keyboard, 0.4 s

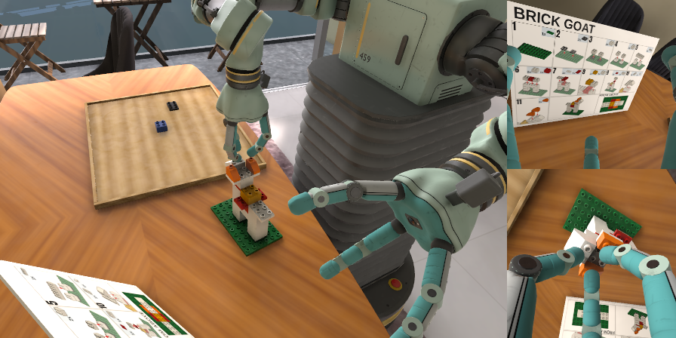R -7 420 548, 0 100 0, 55 0 -83, 20, tips 0 -17 146, 16 9 146, -16 10 146. L 100 296 195, -83 39 -41, -54 -76 36, 142, tips 0 82 147, 71 -41 147, -71 -41 147. Base. Camera 1345, 3 65 76, 100 -4 0

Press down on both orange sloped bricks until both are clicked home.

R> a2 z5 thumb 0 -5 1 index 3 3 0 middle -4 2 -1
